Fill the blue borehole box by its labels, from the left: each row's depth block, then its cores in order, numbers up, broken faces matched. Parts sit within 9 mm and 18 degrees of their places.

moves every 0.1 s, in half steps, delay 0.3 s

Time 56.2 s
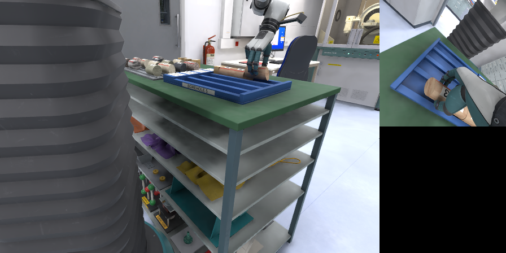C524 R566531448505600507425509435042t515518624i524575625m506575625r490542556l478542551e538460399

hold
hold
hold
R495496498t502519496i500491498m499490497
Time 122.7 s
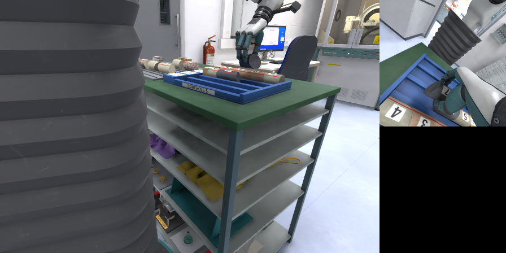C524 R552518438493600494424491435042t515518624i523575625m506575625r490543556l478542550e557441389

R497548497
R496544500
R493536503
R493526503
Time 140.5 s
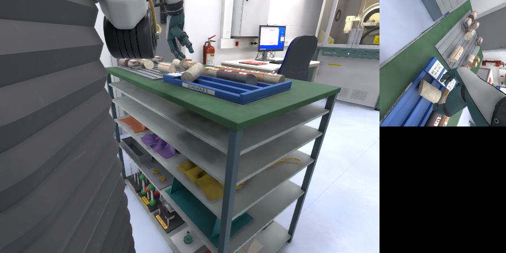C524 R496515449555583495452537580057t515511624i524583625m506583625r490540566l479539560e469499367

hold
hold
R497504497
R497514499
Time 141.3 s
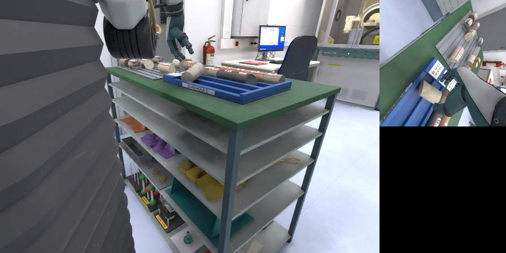C524 R496516450555583495451537579057t515511624i524583625m506583625r490540566l479539560e469500366

R522536495
R518530497
R516522496
R512516497
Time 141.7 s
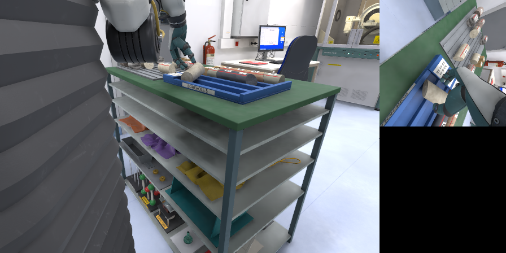C524 R499525450555583494452537579057t515511624i524583625m506583625r490540566l479539560e472501363

R507512497
R504506498
hold
R499498498
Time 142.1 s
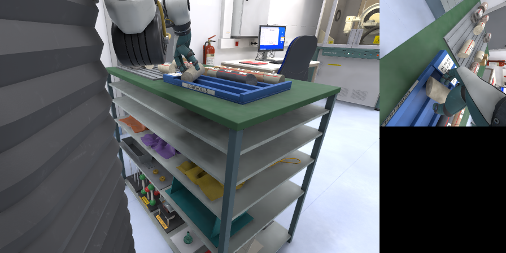C524 R502530449555583495451537579057t515511624i524583625m506583625r490540566l479539560e475502361

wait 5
R498494496
hold
hold
hold
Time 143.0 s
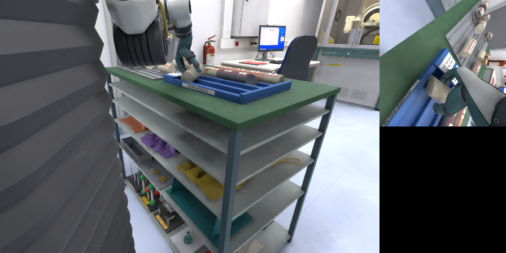C524 R503532449555583495451537579057t515511624i524583625m506583625r490540566l479539560e476503361

Rt500506500i500495500m500495500
R499496498
Rt500505500i500495500m500495500
Rt500504500i499500500m500495500
Rt500504500i500501500m500495500
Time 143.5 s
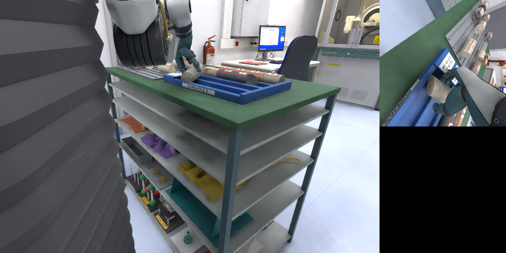C524 R503531449555583495451537579055t515512624i524582625m506582625r490540566l479539560e476503360

Rt499500500i500499500m500499500
Rt500513498i500492499m500494498r500500499l500500499
Rt501526494i499486498m500488496r500500497l500500497
Rt503535489i498482497m500483494
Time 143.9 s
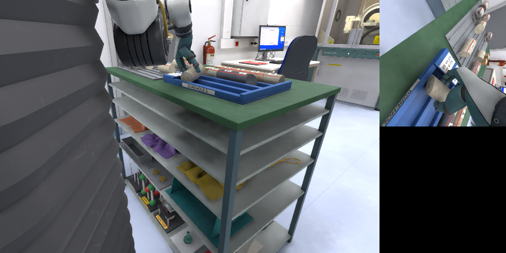C524 R503531449555583495451537579046t515517625i523579625m506577626r490540566l479539560e476503360

Rr500500497l501500497
Rt503535489i498481497m499482495r500500497
R497492499i499481496r500500497l501501498
R497484499t502534489r500500497l500500498
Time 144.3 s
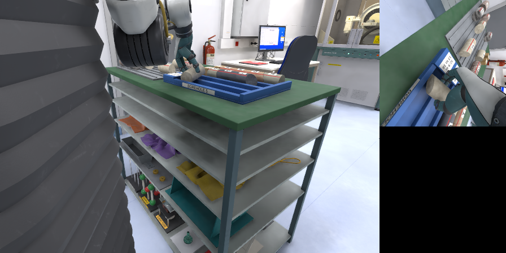C524 R503531449555583495452537579042t516519624i524577625m506576625r490540563l479539557e476503360

R499472498501500502500
R500460496505498507500i498481496m500482494r500501497l500500498
R502460488512492517500
R504466483516488528500
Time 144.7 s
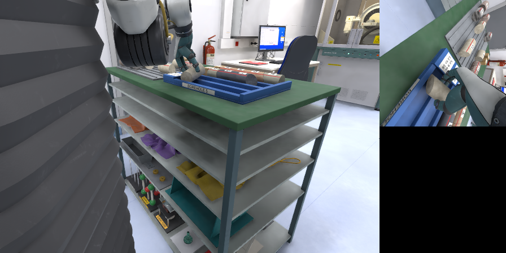C524 R503530449555583494451537579042t516519624i524577625m506576625r490540560l479540554e476503361

R508476479519486535500r499501499l500501499
R508482479521486539500
R508490477522486541500
R506492478522488541500r500501499l500501499
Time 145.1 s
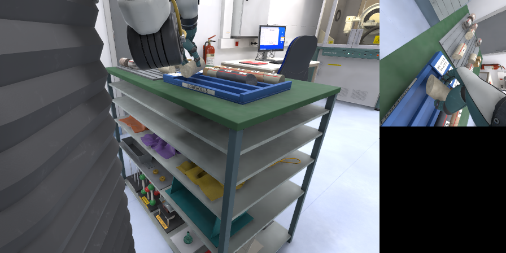C524 R504525447544590504443525579042t515519624i524577625m506576625r490541557l479540552e483503358

R506496478522488541500
R506496478524490542500
R506498478524490542500
R507500480523492538500
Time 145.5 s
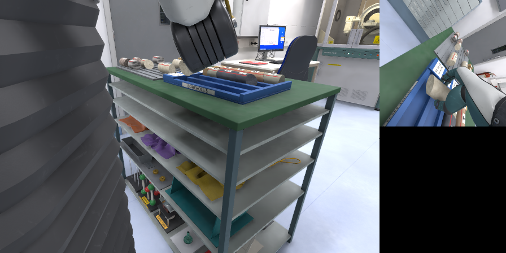C524 R505524444519596519434498575042t515519624i524577625m506576625r490542556l478541551e506500344

R507502482520494537500
R508504483519496533500
R507504486517498530500
R505502487515498526500
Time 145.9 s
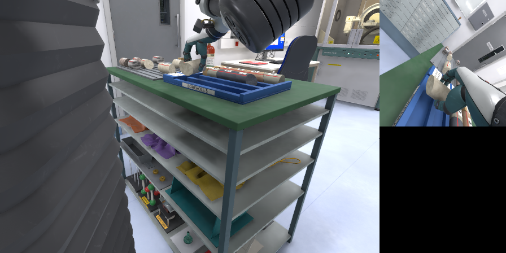C524 R505524441492594534433470568042t515519624i524577625m506576625r490542556l478542551e525490331

R503502488513498525500t504535488r500501500
R504502490512498523500
R502504490512500523500
R500504489514500522500
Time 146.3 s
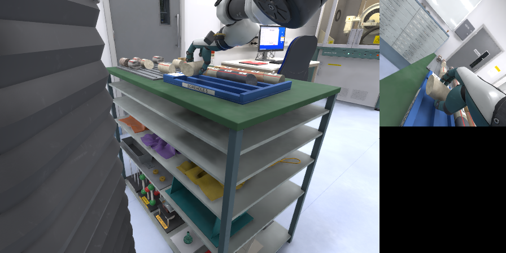C524 R506526439474586543439450562042t515519624i524577625m506576625r490542556l478542551e533481326

R500504489514500522500
R501502491513498521500
R499500494510498518500
R499498494507500512500
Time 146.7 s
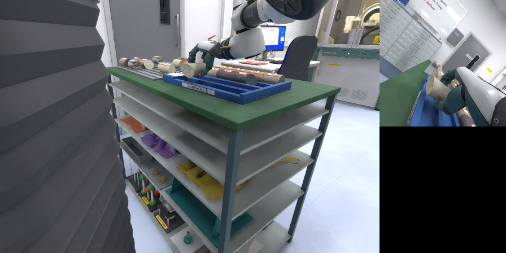C524 R507527437462577550448437557042t515519624i524577625m506575625r490543556l478542551e535479326

R498496494503500507500
R497496497
hold
hold
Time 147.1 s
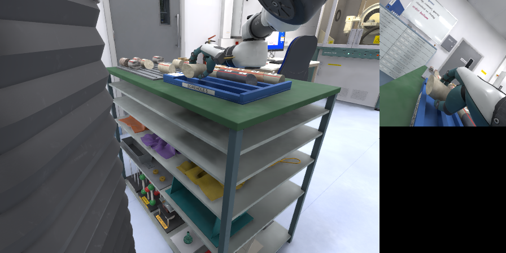C524 R507528436454570555455428553042t515519624i524576625m506575625r490543556l478542551e534480326

hold
R499498498502500495500
R499500498505500491500
R499506498506500489500
R498510501504500490500
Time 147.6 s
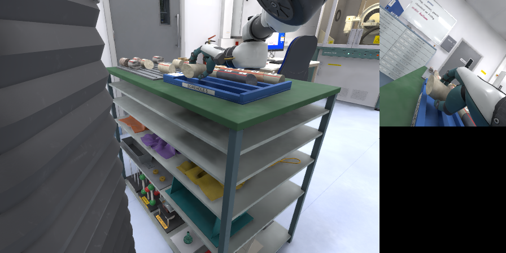C524 R507528436453569555455428553042t515519624i524576625m506575625r490543556l478542551e534480326

R498510501
R498508501501500497500
R497504499
R497502499
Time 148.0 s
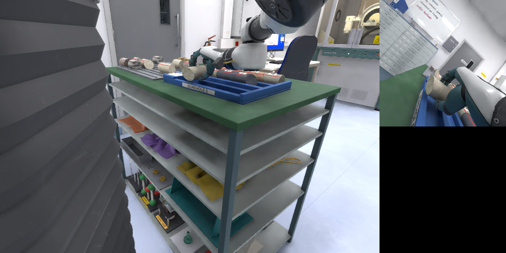C524 R507530436458571557450430551042t515519624i524576625m506575625r490543556l478542551e533481326

hold
hold
hold
Rt503527493i498486497m499487496
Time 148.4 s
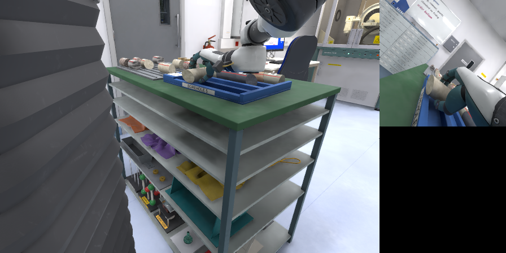C524 R507532436458571557450430550042t515519624i524576625m506575625r490543556l478542551e532482326

Rt501509499i499495500m500495499
Rt500499500i500501500m500501500
R500498500t500497500i500503500m500503500
Rt500496500i500505500m500505500
Rt500489500i500511500m500511500r500498503l500498504
Rt500492500i500507500m500507500r500498506l500499503
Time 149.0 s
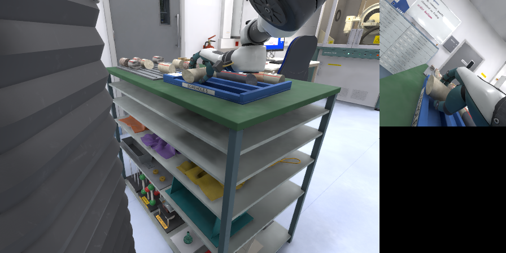C524 R507531436458571557450430550045t515517625i524577626m506576626r490543556l478542551e532482326

Rt500496500i500501500m500503500r500500505l501498505
Rr500500503l501500503
R496496500498500496500t500501500r500500502l500500503
R496496500496500495500r500500502l500500502
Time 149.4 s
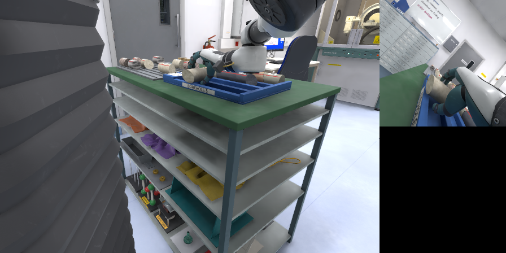C524 R507532436458571557450430550063t515508625i524587626m506586626r490541559l478540554e532482327

R496496502490500491500r500500502
R496496502485500489500r500500502l500500501
R494494502481500486500l500500501
R494494502479502485500r500499501
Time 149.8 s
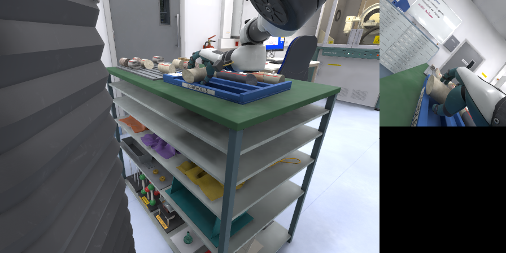C524 R507531436459572556449431551062t515508625i524585626m506586626r490541563l478540557e532482326

R495494504479502485500r500499501
R493494505478502483500l501499501
R493494505475502482500
R493494505471502482500
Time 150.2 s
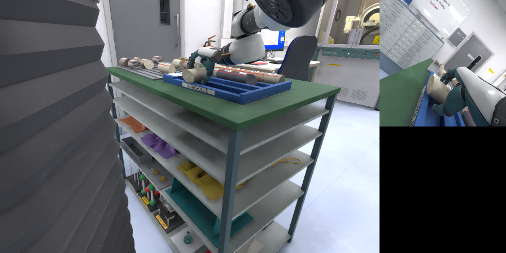C524 R507531436466581547444442559062t515508625i524585626m506585626r490541565l478540559e533481326

R493494505468504481500
R492494508465504478500
R491494508462504473500
R492496508461504471500
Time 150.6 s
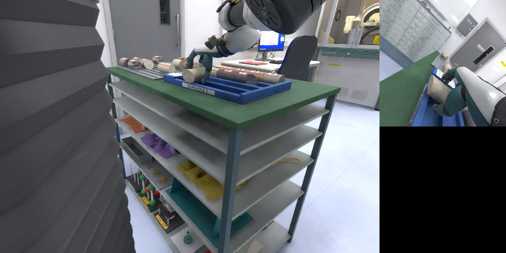C524 R506531436475591534439458567062t515508625i524585626m506585626r490540566l479539560e531484327

R492496508461504469500
R492498508461502469500
R492498508460500467500
R492498508460500467500
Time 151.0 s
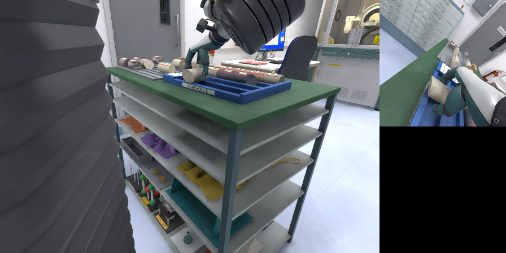C524 R506531437491599511436486576062t515508625i524585626m506585626r490540566l479539560e522491336

R492498506463500470500
R492498506469500474500
R494500502477498482500
R496498500486498487500
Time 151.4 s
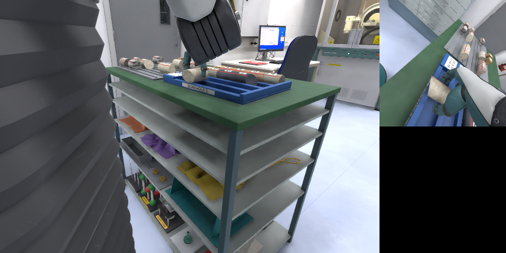C524 R506531437512598485438519576062t515508625i524585626m506585626r490540566l479539560e505498352

hold
R499496498498500496500
hold
hold
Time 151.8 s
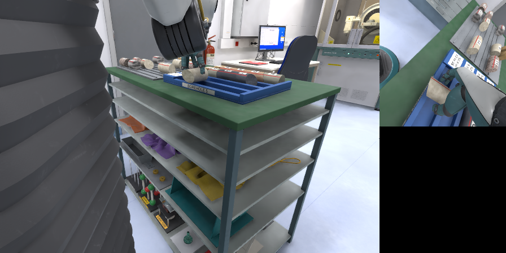C524 R505531438525592470441539571062t515508625i524585626m506585626r490540566l479539560e494497363

hold
Rt500505500i500496500m500495500
R497498497
Ri500496500m500495500
Rt500504500i500495500m500494500
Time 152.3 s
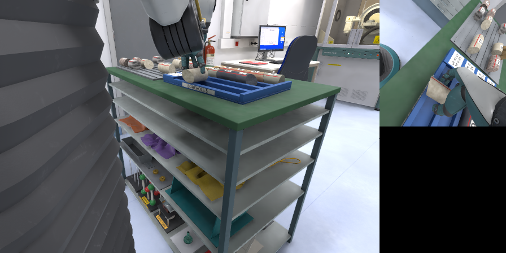C524 R505531438526591469442541571062t515508625i524585626m506585626r490540566l479539560e493497363

Rt500504500i500495500m500494500
Rt500504500i500495500m500494500
Rt500504500i500494500m500499500
Rt500505499i500496499m500496499
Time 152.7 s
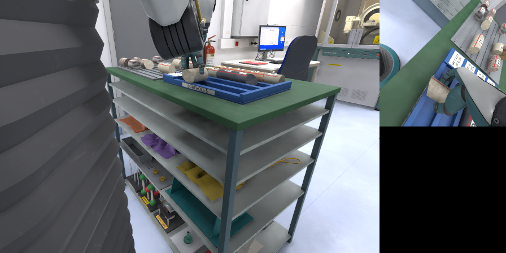C524 R505531438526591469442541571050t515514625i524579626m506579626r490540566l479539560e493498363

Rt501519497i499490498m500490497r500500498l500501498
Rt502532491i498485496m500484494r500500497l501500497
R499494498501500502500t503536490i498483496m499483494r500500497l501500497
R499492498503500503500t503536489i498481496m499481494r500500497l501500497
R499490498509500507500r500500497
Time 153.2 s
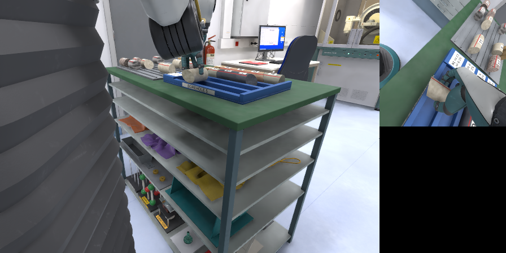C524 R505532438526591469442541571043t515517624i524575625m506575625r490540565l479539558e493498363

R500488496515500511500r500500497l500500498
R501488493523500518500r500500497l500500498
R505488491529500522500
R505490491533500527500i499480495r500501498l500501498
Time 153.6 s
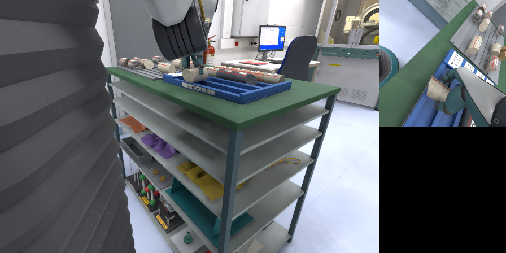C524 R505531438523593472441536572042t515518624i523575626m506575625r490540561l479539555e495498362

R505490491534500529500
R503492492534500529500
R503494492533500527500r499501499l500501499
R501496493533500527500
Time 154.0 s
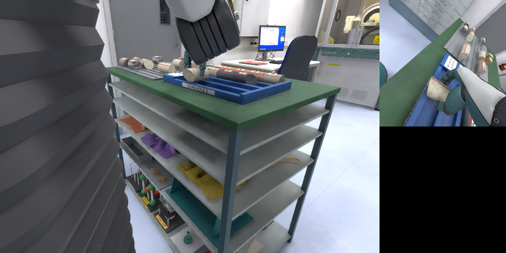C524 R506531437508599490437513576042t515518624i524575626m506575626r491541558l479540553e507497350

R501498493532500525500
R504500494529500522500i497481495r500501499l500501499
R504500494523500518500
R501500497517502514500
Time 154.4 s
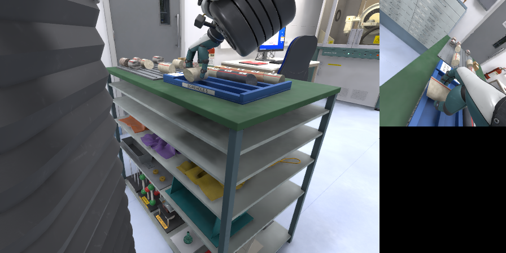C524 R506530437490599512437484576042t515517624i524574626m506575626r490541557l478541551e522491336

R499500498511502511500
R497498499507500506500
hold
R497496499
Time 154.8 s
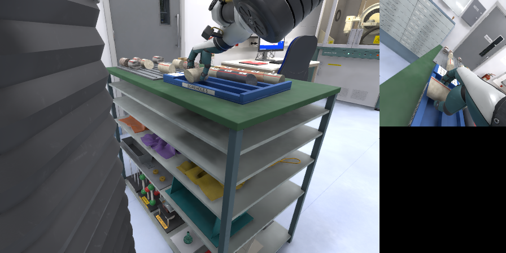C524 R506531437479594526440466573042t515517624i523574626m506574626r490542556l478542551e529486329

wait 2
Rt502519496i499490498m500490497
Rt500499500i500499500m500499500
Rt500498500i500502500m500502500
Rt500497500i500505500m500504500
Rt500492500i500510500m500510500r500499502l500499501
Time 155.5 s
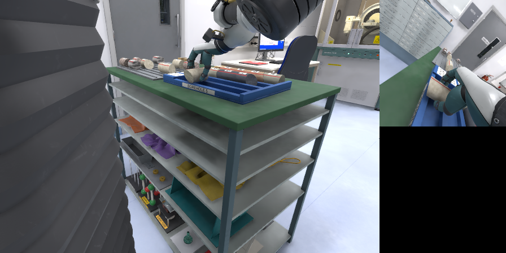C524 R506531437477593528441464572043t515516624i523574626m506574626r490542556l478542551e529485328

Ri500507500m500508500r500497503l501497503
Rt500497500m500504500r500499506l500499504
Rt500501500r500500504l500499503
R498498501497500499500t500502500r500500503l501499505
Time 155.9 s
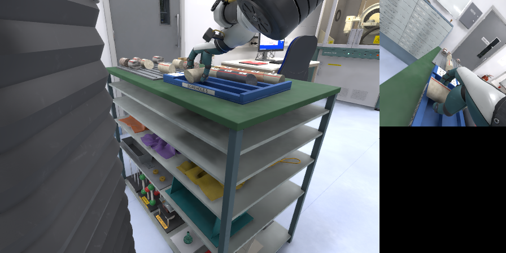C524 R507531436477593528441464572057t515510625i523582626m506582626r490541557l478541551e530485328

R498498501496500495500t500502500r500500502l501499504
R494496502490500491500r500500502l501500504
R493496503483500486500i500499500r500500502l500500502
R492496506474500479500r500500502
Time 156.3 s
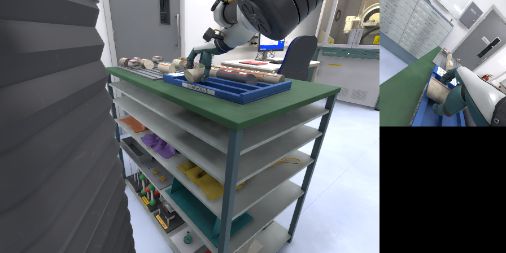C524 R507531437477594527440465572059t515509625i523584626m506584626r490540562l479539557e529485328

R492496508467500473500r500500502
R492494508463500470500
R492496508460500467500
R491498508458500463500
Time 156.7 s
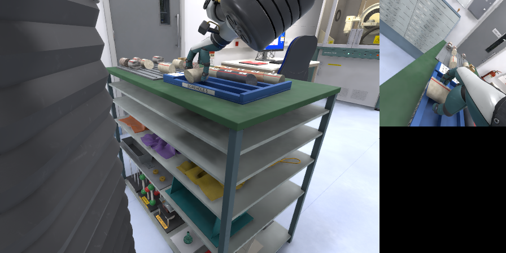C524 R506531437488598515437481576058t515510625i523583626m506584626r490540565l479539560e525489332

R491500508456500462500
R491500508453500461500
R491500508453500461500
R490500507456500464500
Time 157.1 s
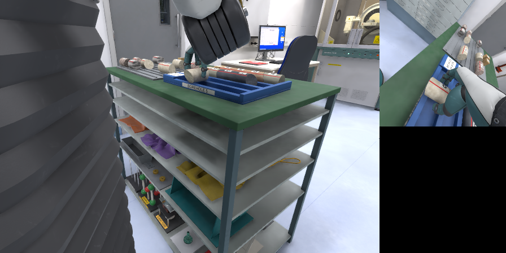C524 R506531437510599489437515576058t515510625i523583626m506584626r490540566l479539560e510497347

R491500504463498468500
R494500502470498476500
R496500502480498483500
R497498499488500488500
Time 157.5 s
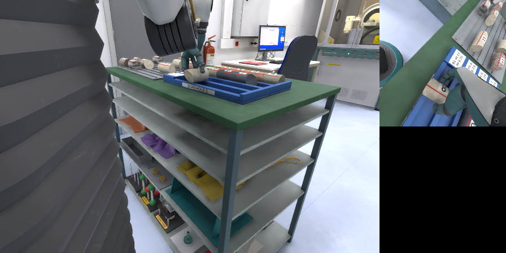C524 R505531438531587461445550567058t515510625i523583626m506584626r490540566l479539560e490497366

hold
hold
R497498499
hold
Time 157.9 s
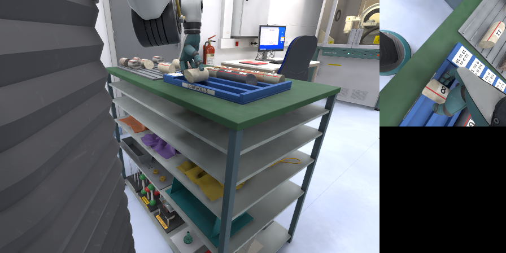C524 R505531438541577451451564560058t515510625i523583626m506584626r490540566l479539560e482493375

Rt500505500i500496500m500495500
hold
Ri500496500m500494500
Rt500504500i500495500m500494500
Rt500499500i500495500m500494500
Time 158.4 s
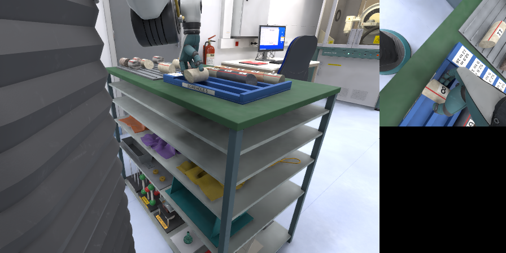C524 R505532438541577451452564559053t515512625i523581626m506581626r490540566l479539560e481493375

Ri500494500m500494500
Ri500494500m500499500
Rt501514498i500495499m500494498r500500499l500500499
Rt502529494i499490497m500489496r500500497l501500497
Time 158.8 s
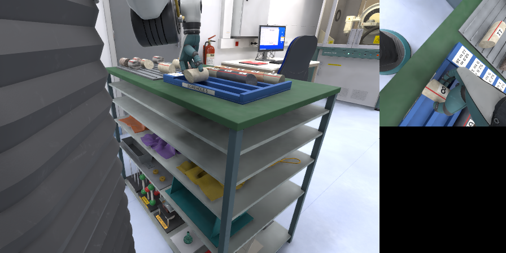C524 R505532438541577451452564559046t515513625i523575626m506575626r490540566l479539560e481493375

Rt503539489i498485496m499484494
R498494496t503536490i498484496m499483494r500500497l501501497
R500482496501500502500t503537489i499481495m499481493r500500497l501500497
R503470492507500506500r500500497l500500498
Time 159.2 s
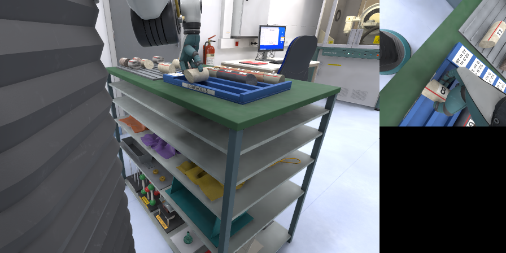C524 R505532438541577451452564559043t515516624i523573625m507573625r490540564l479539558e481493375

R505456491520502516500r500500497l500500498
R505452491532506525500
R509452492545512533500r500501497l500501498
R513458490550518535500
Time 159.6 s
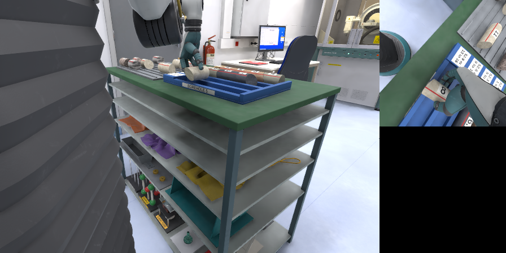C524 R506529438539579453450561561042t515516624i524573625m506573625r490540560l479539555e483493374

R516464487552526535500
R518468486550534531500r499501499l500501499
R521472487546540526500
R523474488541546520500
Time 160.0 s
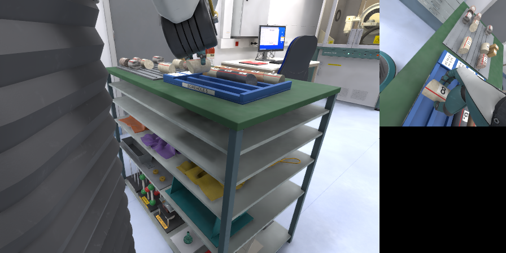C524 R507522437518595476446530579042t515516624i524573625m506573625r490541557l479540552e499496361

R528476488531556511500r500501499l500501499
R534480488519564505500
R543486488510572502500
R552490489504576500500
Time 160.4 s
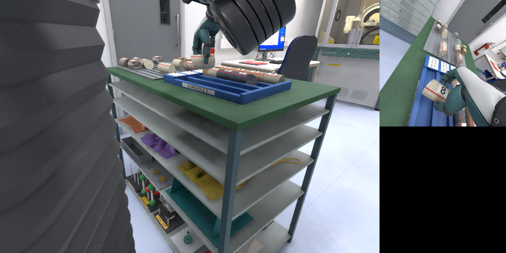C524 R511518436500600502468498595042t515516624i524573625m506573625r490542557l478541552e522491337

R557492486502580499500
R565494485499582498500
R573496482499582498500
R582496483499578498500
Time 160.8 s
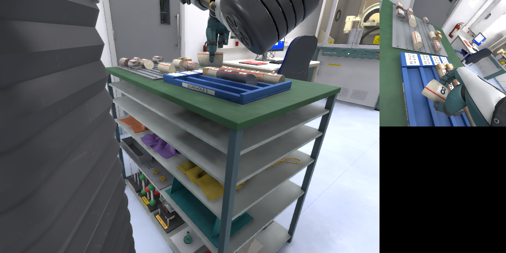C524 R520516434501600509515491598042t515516624i524573625m506573625r490542556l478542551e525490328

R587498480499566498500
R593498478500552500500
R596500476497532499500
R593500478
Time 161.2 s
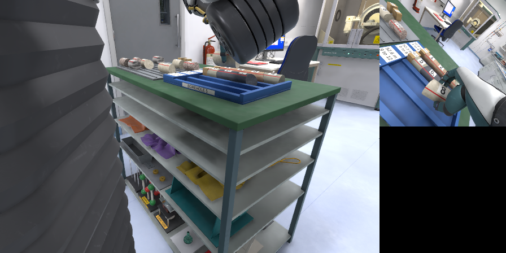C524 R535516430505600507562491578042t515516624i524573625m506573625r490542556l478542551e520494330

R583498480500504500500
R568498482
R548496486
R529496492
